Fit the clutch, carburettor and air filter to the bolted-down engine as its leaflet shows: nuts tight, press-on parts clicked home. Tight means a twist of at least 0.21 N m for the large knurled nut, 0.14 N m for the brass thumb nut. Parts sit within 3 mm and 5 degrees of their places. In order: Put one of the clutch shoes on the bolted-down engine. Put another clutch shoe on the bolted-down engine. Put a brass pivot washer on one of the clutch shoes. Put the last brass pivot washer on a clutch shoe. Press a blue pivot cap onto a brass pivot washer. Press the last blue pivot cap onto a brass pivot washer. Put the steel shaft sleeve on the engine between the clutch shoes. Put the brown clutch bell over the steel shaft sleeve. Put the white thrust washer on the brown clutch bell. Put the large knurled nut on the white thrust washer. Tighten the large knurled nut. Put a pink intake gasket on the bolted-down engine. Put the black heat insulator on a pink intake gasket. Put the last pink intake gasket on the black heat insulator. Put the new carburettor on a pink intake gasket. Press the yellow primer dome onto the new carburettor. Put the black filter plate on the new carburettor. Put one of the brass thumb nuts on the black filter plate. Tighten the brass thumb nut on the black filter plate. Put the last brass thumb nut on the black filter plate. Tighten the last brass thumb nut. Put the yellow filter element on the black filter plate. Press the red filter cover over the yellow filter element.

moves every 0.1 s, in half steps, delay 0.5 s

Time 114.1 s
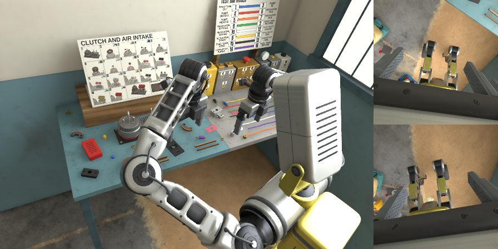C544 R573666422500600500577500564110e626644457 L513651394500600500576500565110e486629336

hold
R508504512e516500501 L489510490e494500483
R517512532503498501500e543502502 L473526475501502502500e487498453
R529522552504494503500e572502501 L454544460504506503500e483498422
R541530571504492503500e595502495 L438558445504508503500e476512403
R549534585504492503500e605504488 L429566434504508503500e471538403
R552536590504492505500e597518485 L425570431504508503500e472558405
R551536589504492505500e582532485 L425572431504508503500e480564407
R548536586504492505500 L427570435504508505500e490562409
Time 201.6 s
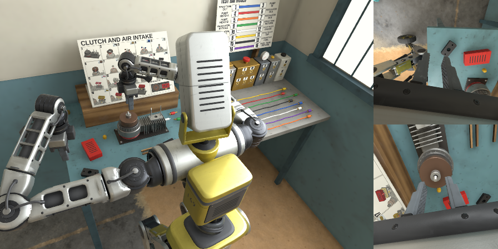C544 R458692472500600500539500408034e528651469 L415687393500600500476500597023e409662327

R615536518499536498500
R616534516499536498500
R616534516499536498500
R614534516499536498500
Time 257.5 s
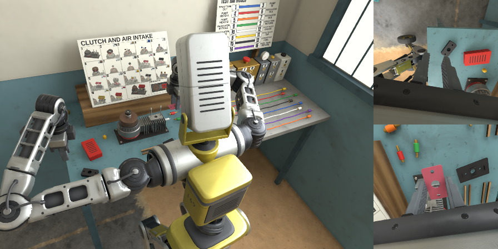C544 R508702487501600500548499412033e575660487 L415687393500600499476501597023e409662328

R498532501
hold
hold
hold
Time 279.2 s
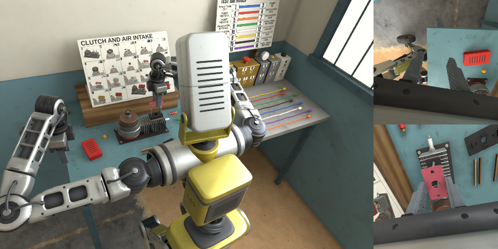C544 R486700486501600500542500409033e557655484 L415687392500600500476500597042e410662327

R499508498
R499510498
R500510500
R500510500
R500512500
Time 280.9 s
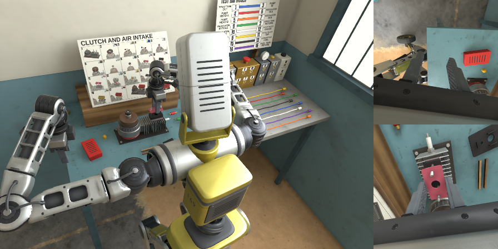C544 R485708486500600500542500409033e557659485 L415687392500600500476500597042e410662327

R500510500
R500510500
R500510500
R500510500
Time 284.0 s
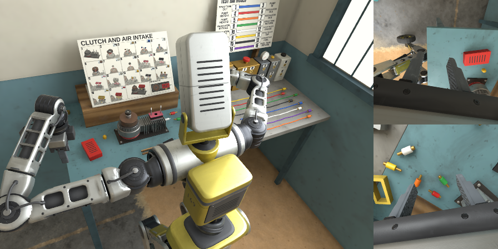C544 R526713504500600500477500403071e598663483 L415687392500600500476500597042e410662327

R559546525500528500500
R530550512502514499500
R511542504
R503520501
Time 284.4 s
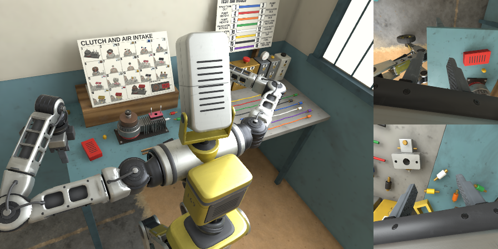C544 R553715515500600500439500420071e613664476 L415687392500600500476500597042e410662327

hold
hold
R500500500
hold
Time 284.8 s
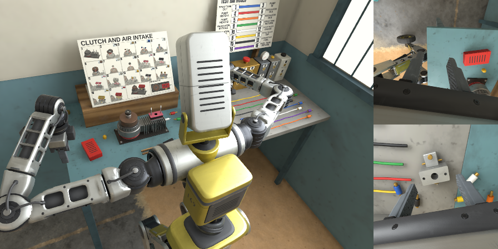C544 R566724521500600500423500436071e619666472 L415687392500600500476500597042e410662327

R498512501
R498530501
R499544503
R499546503
R498534501
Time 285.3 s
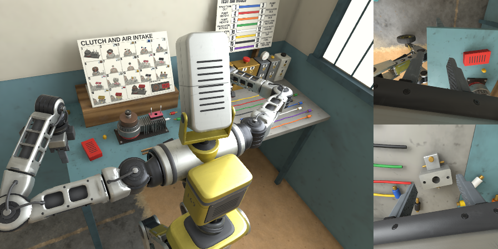C544 R566726521500600500424500436071e619666472 L415687392500600500476500597042e410662327

R498516501
hold
hold
R500500500500500500460
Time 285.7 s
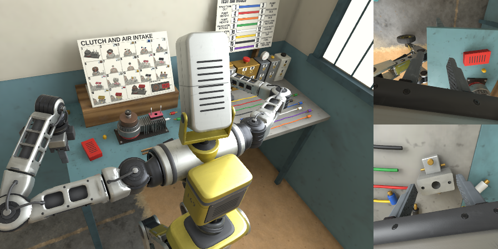C544 R566732521500600500424500436071e618668472 L415687392500600500476500597042e410662327

R500500500500500500460
R500500500500500500460
R500500500500500500490
R500500500500500500490
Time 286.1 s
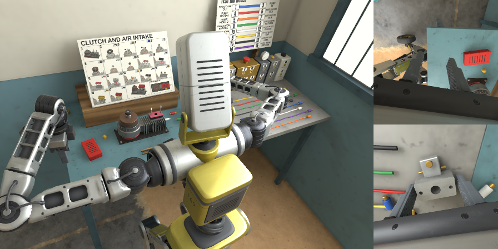C544 R566736522500600500424500435071e618669473 L415687392500600500476500597042e410662327

R500500500500500500490
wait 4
R488476494
R474452488500502500500
R444440476500506500500
R417440464498508501500
R401442459500508500500
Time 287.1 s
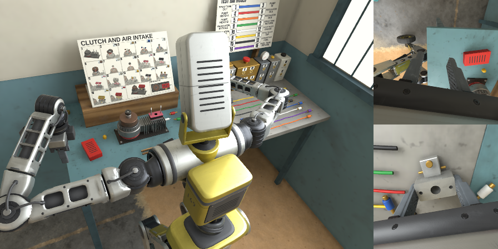C544 R566736522500600500424500435061e618669473 L415687392500600500476500597042e410662327

R397444456500510500500e443480534
R397444456498510501500e433474532
R397444456498510501500
R399446455499510498500
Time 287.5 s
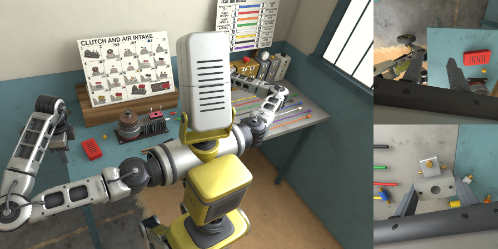C544 R557727518500600500422500438061e616667474 L415687392500600500476500597042e410662327

R396446454500510500500
R397444456500510500500
R397446456500510500500
R397444456500510500500
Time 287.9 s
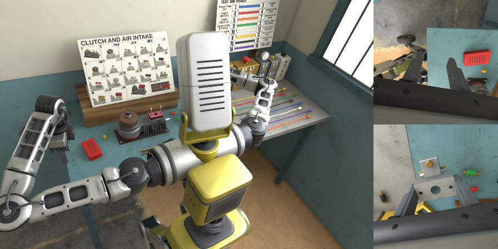C544 R535714508500600500417500444061e604663481 L415687392500600500476500597042e410662327

R399448455500510500500
R402466458501508502500
R413488462501508502500
R444520476
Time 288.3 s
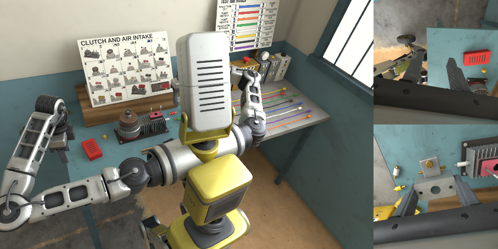C544 R512702498501600500413501450061e585658486 L415687393500600500476500597042e410662327

R478544491
R497536499498500501500
hold
R500500500
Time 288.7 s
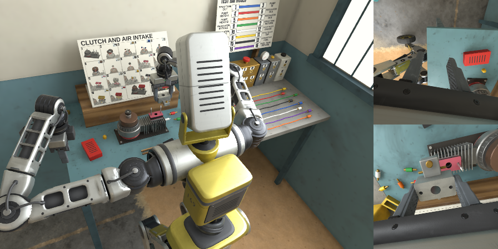C544 R490693488501600500410500457061e563652485 L415687392500600500476500597042e410662327

hold
hold
R498504501
R497508499
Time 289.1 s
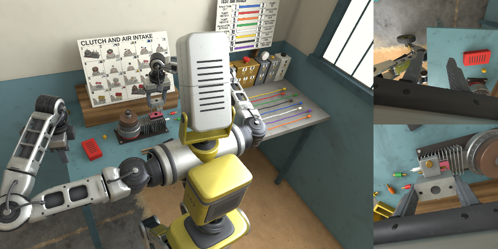C544 R485700486500600499409500458061e556655484 L415687393500600500476500597042e410662327

R497510499
R500510500
R500510500
R500510500500498500500
R500510500
R500510500
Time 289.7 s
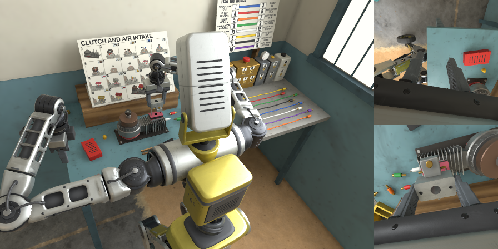C544 R485701486500600499409500458061e556655484 L415687392500600500476500597042e410662327

R500510500
R500510500
R500514500
R500520500500500500500
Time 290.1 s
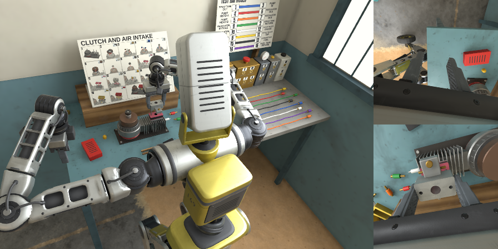C544 R485703486500600499409500458061e556657484 L415687392500600500476500597042e410662327

R500500500
hold
hold
hold
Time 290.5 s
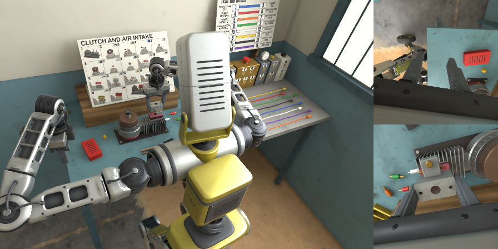C544 R485704486500600500410500457061e556657484 L415687392500600500476500597042e410662327

hold
hold
hold
R499502503
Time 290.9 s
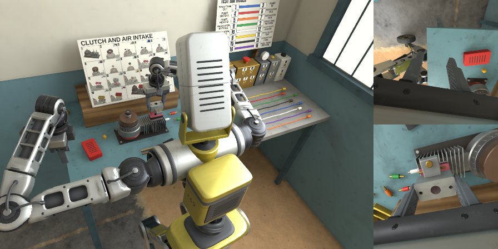C544 R485704486501600500410500457061e556657484 L415687393500600500476500597042e410662327

R497506504
R499508503
R502508499500502500500
R503508496
R498508496500500500500
R497508499
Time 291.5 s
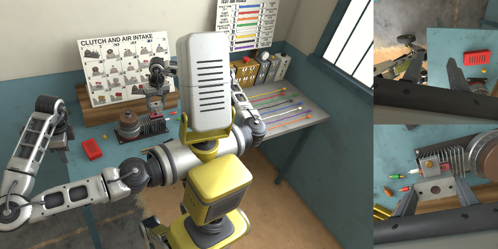C544 R485704486501600499410500457061e556657484 L415687392500600500476500597042e410662327

R501508502
R504508505500502500500
R504508503
R501508502500500500500
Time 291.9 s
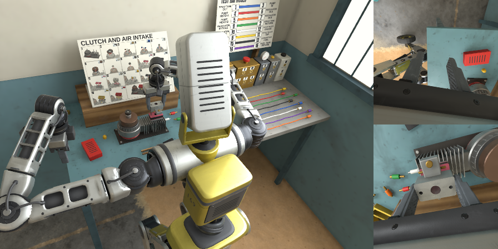C544 R485704486500600500409500458061e556657484 L415687392500600500476500597042e410662327

R497504499
R497506499
R500508500
R500508500
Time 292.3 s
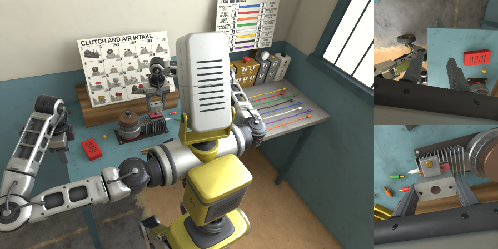C544 R485705486500600500409501458061e556657484 L415687392500600500476500597042e410662327

R500508500
R500510500
R500510500
R500508500
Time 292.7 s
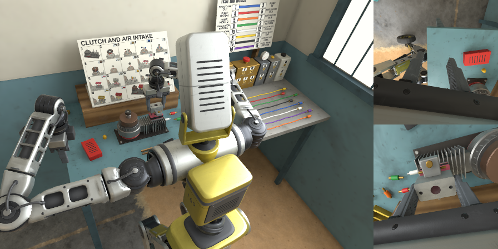C544 R485707486500600500409500458061e556658484 L415687392500600500476500597042e410662327

R500508500
R500510500
R500510500
R500508500
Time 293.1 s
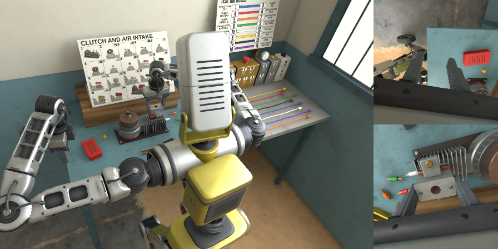C544 R485709486500600500409500458061e557659485 L415687392500600500476500597042e410662327

R500508500
R500508500
R500506500
hold
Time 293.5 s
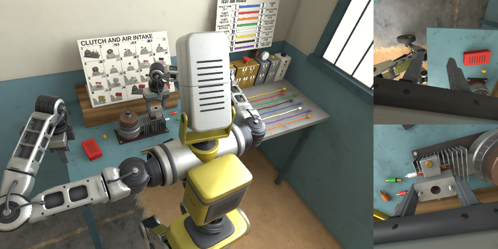C544 R485711486500600500409500458061e557660485 L415687392500600500476500597042e410662327

hold
R500502500500500500514
R500502500500500500509
hold
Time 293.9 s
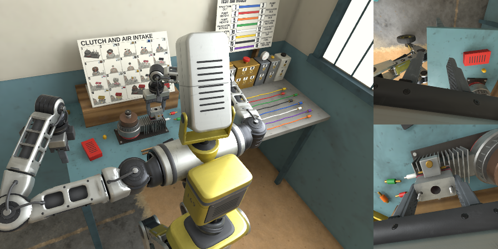C544 R485713486500600500409500458061e557661485 L415687392500600500476500597042e410662327

hold
R500488500 L502496508500498500500
R500460500 L505486524500496500500
R509432500500494500500 L508494545500492500485
R526408499500484500500 L511522570500486500500
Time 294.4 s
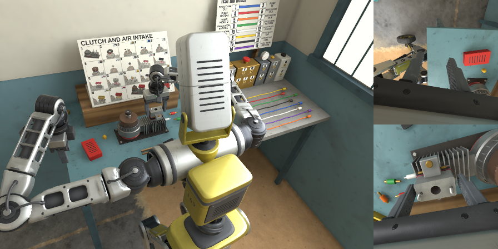C544 R485713486500600500409500458074e557662485 L415687392500600500476500597042e410662327

R555414498499470498500 L514548591500484500500
R591448496499448498500 L517558596500482500500
R617478495498432501500 L518560598500482500500
R628488494500428500500e625496498 L519560600503482501500
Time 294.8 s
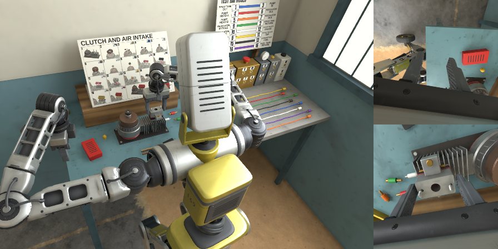C544 R485709486500600500409500458070e557660485 L416686395500600500475500597042e408661330

R628492494499428498500e624490485 L518560598503482501500
R627494493499426498500e623500475 L516560599502482499500
R627494493497426499500 L517560601502482499500e509504593
R630492494499426498500 L516560599501480502500e515506592
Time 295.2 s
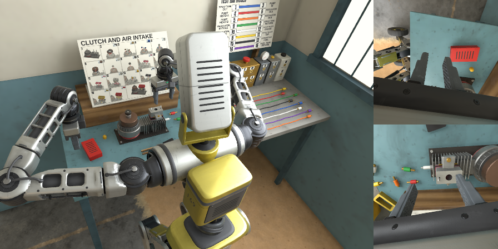C544 R497693486501600500422501438070e567653486 L418694413500600499463501593027e404658345

R630492494499426498500 L515558597501482502500
R628494494499426498500 L516560594503484501500
R628494494499428498500 L514558580503486501500
R625492493499428498500 L507554552503490501500
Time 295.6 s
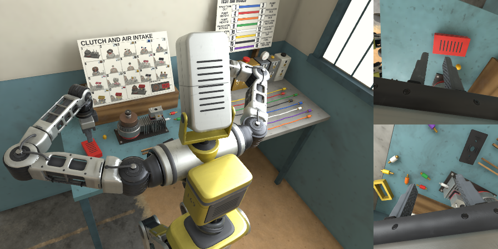C544 R524691485500600501466501406070e595652483 L422707434500600499451501587027e403659365

R612494493499434498500 L504540527503494501500
R588496494499448498500 L501520511
R560498496499466498500
R529500500
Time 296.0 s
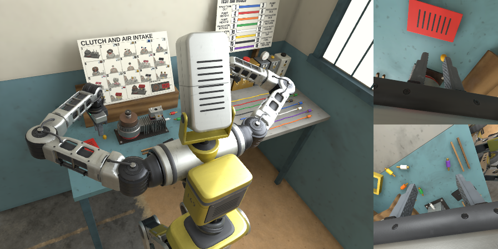C544 R553689483500600501521501402070e620657471 L426720455500600499440501580027e407662386

R507500501
R501500502499500498500
hold
R500500500
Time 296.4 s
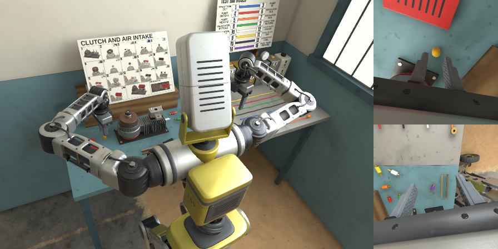C544 R576687482499600501564501423070e636661454 L427729463500600500436500577027e411666393

L500508500
L500524500499500498500
L500538500
L500542500
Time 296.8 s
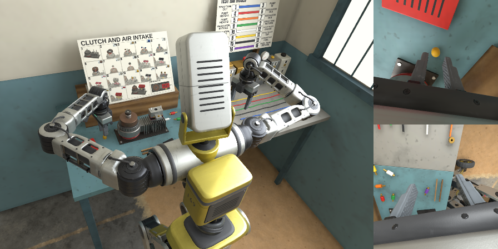C544 R580687482500600500569500427070e638662451 L427729463500600500436500577027e411666393

L500532500
L500516500
L500504500
hold
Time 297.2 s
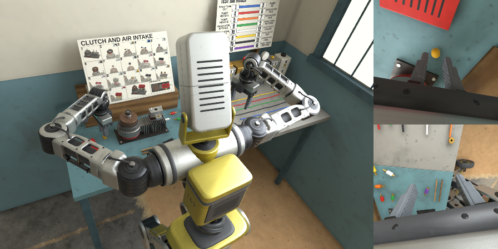C544 R580687482500600500569500427070e638662451 L427731463500600500436500577027e411667393

L499500498500500500473
hold
hold
hold
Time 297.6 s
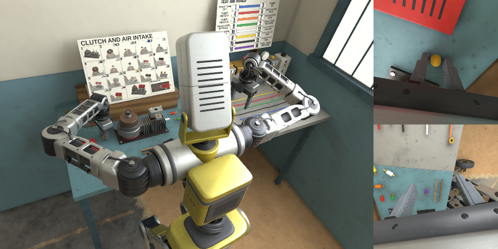C544 R580687482500600500569500427070e638662451 L427738463500600500436500577027e411670394

hold
hold
L499476503
L499446503
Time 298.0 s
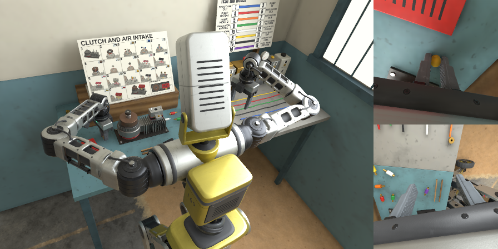C544 R580687482500600500569500427070e638662451 L427738463500600500436500577017e411670394

L500418500
L502400499
L510390498500496500500
L524394495500486500500
L558424488498468501500
L592460478497452499500e510470513
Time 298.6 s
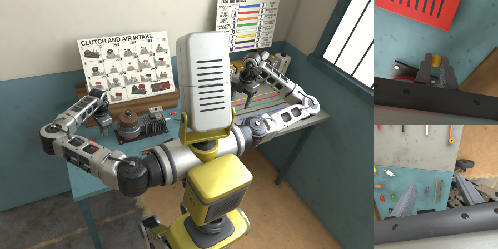C544 R580687482500600500569500427070e638662451 L427730463500600500436500577017e411667394

L610484474499444498500
L613494477500438500500
L616498491500434500500
L615498509499432498500
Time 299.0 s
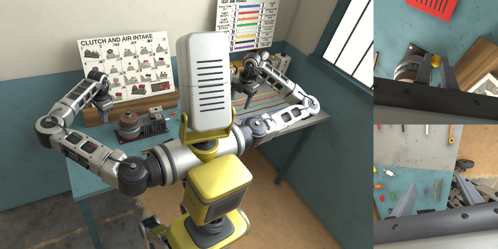C544 R580687482500600500569500427070e638662451 L429709463500600501432500573017e411658393

L609500534499434498500
L599500555500434500500
L590500568500436500500
L578502571502444499500
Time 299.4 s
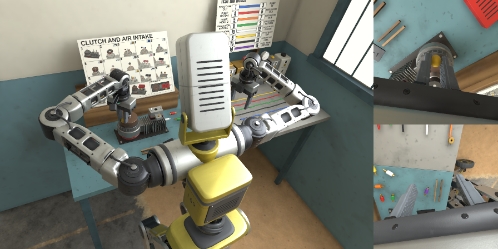C544 R580687482500600500569500427070e638662451 L451704458500600500409500540017e413653397

L558514557502458499500
L537526536502472499500
L516520519502486499500
hold
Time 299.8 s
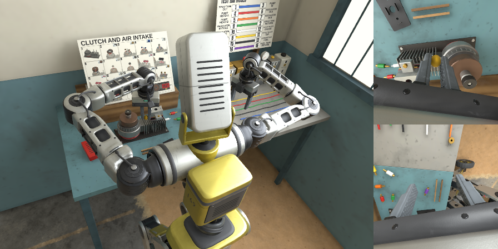C544 R580687482501600500569500427070e638662451 L475703464500600499400500491017e426650412

hold
hold
L500500500
hold
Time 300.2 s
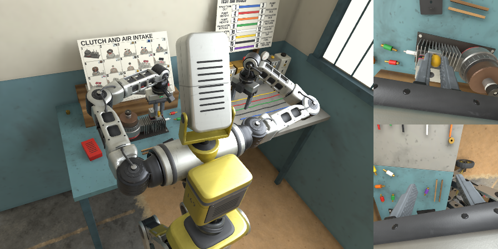C544 R580687482500600500569500427070e638662451 L489706476500600500409500459017e440651423

L499504498
L499508498
L500510500
L500510500
L500510500
L500508500
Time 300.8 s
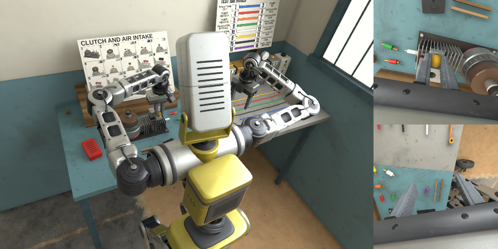C544 R580687482500600500569500427070e638662451 L489707477501600500409501458017e441652423

L500508500
L500510500
L500510500
L500510500
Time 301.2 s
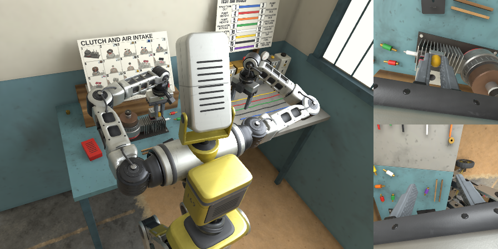C544 R580687482500600500569500427070e638662451 L489709477501600500409501458017e441653423

L499510503
hold
L499506503
L499500503
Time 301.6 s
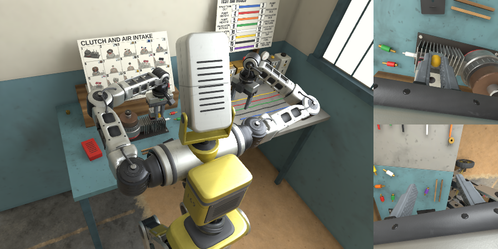C544 R580687482500600500569500427070e638662451 L489711477500600500409500458017e441654423

L499498503
L501494502
hold
hold
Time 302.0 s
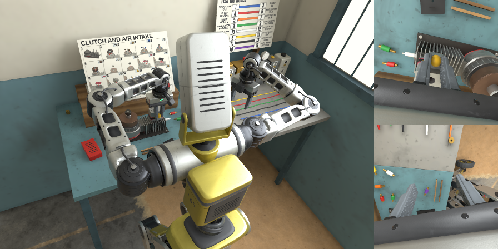C544 R580687482500600500569500427070e638662451 L489711477500600500409500458017e441654423

hold
L500498500501500502514
L500498500501500502509
hold
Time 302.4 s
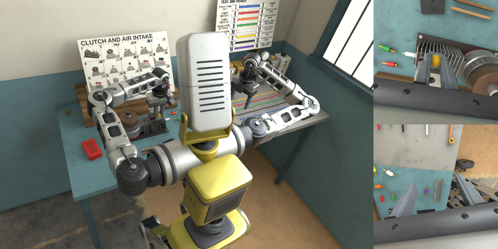C544 R580687482500600500569500427070e638662451 L489710477501600500409500458017e441654423

hold
L501488497
L504464494
L518468478500494500513
L543500451500484500500e498486496
